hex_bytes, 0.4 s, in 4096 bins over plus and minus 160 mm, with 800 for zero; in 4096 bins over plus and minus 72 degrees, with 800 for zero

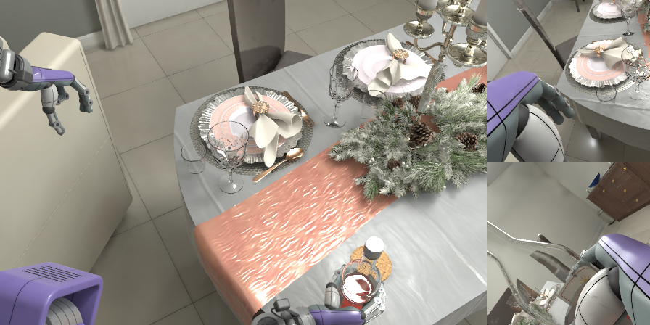R 230 872 417, 52 0 85, 85 0 -52, 57, tips 12 10 124, 20 82 125, 3 82 125, -13 84 121. L -361 669 682, 16 97 -19, -40 -11 -91, 64, tips 15 -7 124, 24 -86 125, 6 -87 125, -10 -41 66. Camera 1785, -1 77 64, 100 1 0

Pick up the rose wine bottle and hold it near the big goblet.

8023577A098E7F57FE90180C7F98058008008008008008008008008008B576A8737369598D55A080082B80080080080080080080080080D807
